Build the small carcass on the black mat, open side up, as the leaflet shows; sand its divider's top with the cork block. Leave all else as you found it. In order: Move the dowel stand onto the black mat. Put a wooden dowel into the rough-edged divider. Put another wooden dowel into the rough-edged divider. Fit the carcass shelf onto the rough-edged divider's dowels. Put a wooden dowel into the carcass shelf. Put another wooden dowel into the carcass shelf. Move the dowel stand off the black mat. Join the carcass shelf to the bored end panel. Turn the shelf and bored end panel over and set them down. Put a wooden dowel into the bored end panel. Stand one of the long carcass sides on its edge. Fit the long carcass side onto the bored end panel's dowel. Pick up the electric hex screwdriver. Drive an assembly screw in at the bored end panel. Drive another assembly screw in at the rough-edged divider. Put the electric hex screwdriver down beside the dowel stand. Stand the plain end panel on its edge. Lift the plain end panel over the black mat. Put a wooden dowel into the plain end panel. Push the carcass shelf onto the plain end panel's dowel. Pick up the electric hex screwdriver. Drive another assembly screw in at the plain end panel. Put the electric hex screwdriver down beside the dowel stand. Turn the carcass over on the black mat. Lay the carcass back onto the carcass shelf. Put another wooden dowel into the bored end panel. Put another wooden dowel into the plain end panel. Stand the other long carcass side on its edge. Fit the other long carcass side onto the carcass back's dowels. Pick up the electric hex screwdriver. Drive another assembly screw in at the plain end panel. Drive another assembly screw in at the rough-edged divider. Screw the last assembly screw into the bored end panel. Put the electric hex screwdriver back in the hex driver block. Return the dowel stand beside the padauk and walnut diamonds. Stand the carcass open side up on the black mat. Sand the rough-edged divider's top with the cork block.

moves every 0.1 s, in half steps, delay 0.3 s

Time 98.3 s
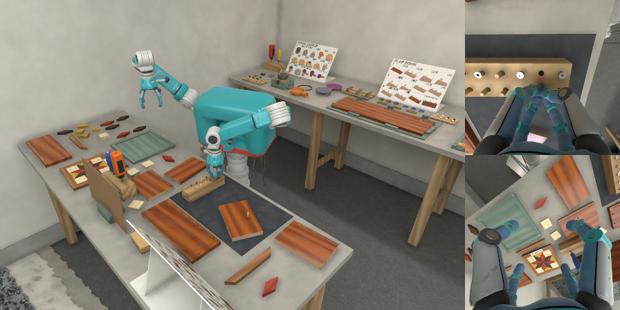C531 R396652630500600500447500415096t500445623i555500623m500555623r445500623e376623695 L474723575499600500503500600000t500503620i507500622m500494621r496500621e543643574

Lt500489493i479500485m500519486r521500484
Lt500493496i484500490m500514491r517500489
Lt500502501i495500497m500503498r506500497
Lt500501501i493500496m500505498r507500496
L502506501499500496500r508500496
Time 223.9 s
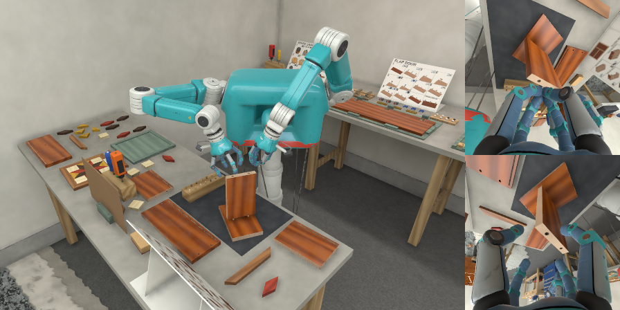C531 R494668509535593489584474548070t500456623i544500624m500539623r462500623e411617549 L516668515462592506532519407001t500507622i509500622m500492621r492500622e577566543

Rt500505500i495500500m500494500r505500500
Rt500505500i494500500m500494500r505500500
Rt500505500i494500500m500494500r505500500
Rt500506500i494500500m500494500r505500500
Rt500506500i494500500m500494500r505500500
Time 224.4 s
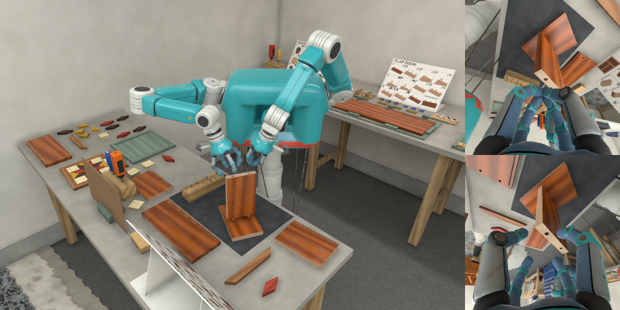C531 R494668509535593489584474548055t500463623i537500624m500531623r469500623e411617549 L515669517465593511541526413001t500507622i509500622m500492621r492500622e575567543

Rt500506500i494500500m500494500r505500500
Rt500506500i494500500m500494500r505500500
Rt500506500i494500500m500494500r506500500
Rt500506500i494500500m500494500r506500500
Rt500506500i494500500m500494500r506500500
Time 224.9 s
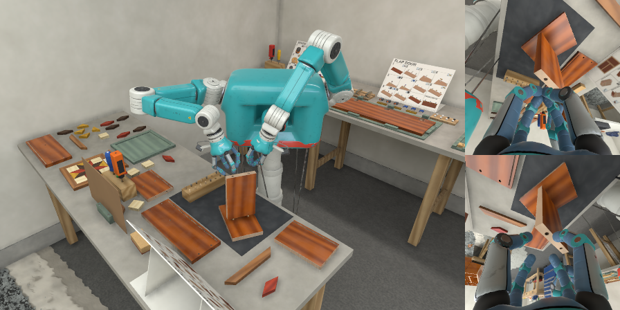C531 R494668509535593489584474548038t500472623i528500624m500523624r476500623e411617549 L515669517465593511541526413001t500507622i509500622m500492621r492500622e575567543

Rt500506500i494500500m500494500r506500500
Rt500506500i494500500m500494500r506500500
Rt500506500i494500500m500494500r506500500
Rt500506499i493500499m500493499r506500499
Rt500506499i493500499m500493499r506500499
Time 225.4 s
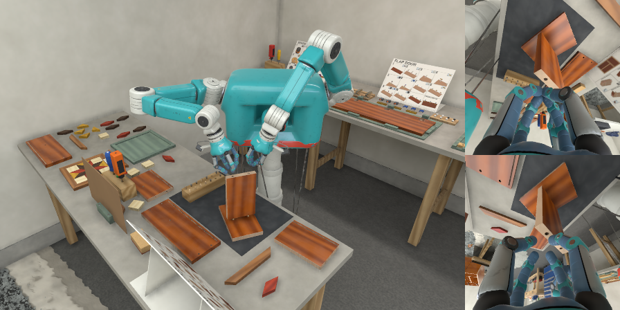C531 R494668509535593489584474548020t500481623i520500624m500515624r484500624e411617549 L515669517465593511541526413001t500507622i509500622m500492621r492500622e575567543

Rt500505500i494500500m500494500r506500500
Rt500504500i495500500m500495500r505500500
Rt500504501i495500500m500495500r506500500
Rt500505500i494500500m500496499
Rt500505500i494500500
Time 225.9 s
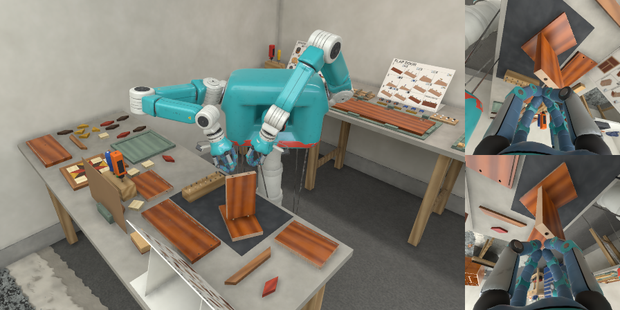C531 R494668509535593489584474548004t500490623i511500624m500507624r491500624e411617549 L515669517465593511541526413001t500507622i509500622m500492621r492500622e575567543

Rt500503499i496500498m500494497r506500497
Rt500506497i492500496m500490495r511500495
Ri492500495
Rm500491495
Ri492500496
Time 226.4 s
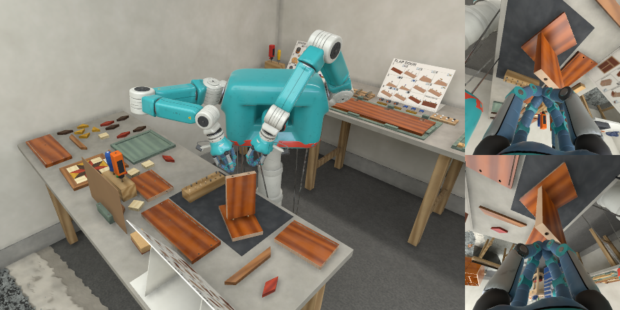C531 R494668509535593489584474548000t500493624i508500625m500507625r492500625e411617549 L515669517465593511541526413001t500507622i509500622m500492621r492500622e575567543

hold
Rr509500494
Rm500492495
Rt500505497r509500495
Ri493500496
